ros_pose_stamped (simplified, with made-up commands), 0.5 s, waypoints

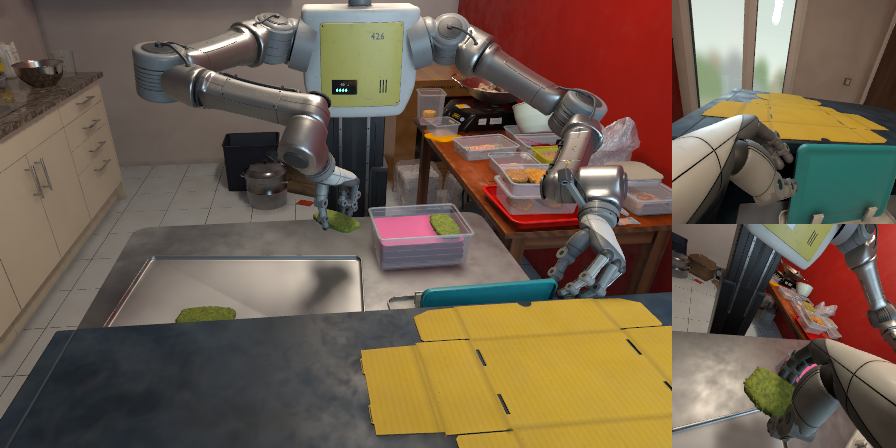R 500 -89 122, -2 1 -100, -72 69 2, 56, tips 13 15 134, 26 87 135, 7 87 135, -11 45 62. L 800 273 133, 25 -68 -69, -97 -20 -16, 22, tips 15 -32 135, 26 -70 135, 7 -70 136, -11 -44 71. Base. Camera 1420 -132 614, -87 4 -48, 5 100 -1
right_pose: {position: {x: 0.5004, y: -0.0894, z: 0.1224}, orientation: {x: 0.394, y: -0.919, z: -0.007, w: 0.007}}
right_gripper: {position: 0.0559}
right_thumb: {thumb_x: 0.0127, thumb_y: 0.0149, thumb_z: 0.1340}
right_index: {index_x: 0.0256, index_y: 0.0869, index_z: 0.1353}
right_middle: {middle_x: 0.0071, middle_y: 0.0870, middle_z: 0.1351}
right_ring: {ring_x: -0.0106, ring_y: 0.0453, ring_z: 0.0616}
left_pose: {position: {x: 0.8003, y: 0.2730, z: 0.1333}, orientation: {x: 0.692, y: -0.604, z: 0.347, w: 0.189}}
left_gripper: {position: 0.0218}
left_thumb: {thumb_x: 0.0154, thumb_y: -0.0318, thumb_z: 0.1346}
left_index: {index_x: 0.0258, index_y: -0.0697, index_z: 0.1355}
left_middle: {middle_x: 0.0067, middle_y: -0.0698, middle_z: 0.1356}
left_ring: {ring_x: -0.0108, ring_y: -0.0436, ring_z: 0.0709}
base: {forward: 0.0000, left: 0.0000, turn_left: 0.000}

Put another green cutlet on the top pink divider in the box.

right_pose: {position: {x: 0.4750, y: 0.0375, z: 0.1219}, orientation: {x: 0.106, y: -0.994, z: -0.010, w: 0.000}}
right_gripper: {position: 0.0412}
right_thumb: {thumb_x: 0.0127, thumb_y: 0.0229, thumb_z: 0.1332}
right_index: {index_x: 0.0253, index_y: 0.0834, index_z: 0.1348}
right_middle: {middle_x: 0.0070, middle_y: 0.0839, middle_z: 0.1349}
right_ring: {ring_x: -0.0105, ring_y: 0.0449, ring_z: 0.0624}
left_pose: {position: {x: 0.8005, y: 0.2731, z: 0.1328}, orientation: {x: 0.692, y: -0.604, z: 0.346, w: 0.191}}
left_gripper: {position: 0.0225}
left_thumb: {thumb_x: 0.0159, thumb_y: -0.0317, thumb_z: 0.1346}
left_middle: {middle_x: 0.0058, middle_y: -0.0712, middle_z: 0.1361}
left_ring: {ring_x: -0.0108, ring_y: -0.0436, ring_z: 0.0707}
base: {forward: -0.0001, left: -0.0002, turn_left: 0.000}
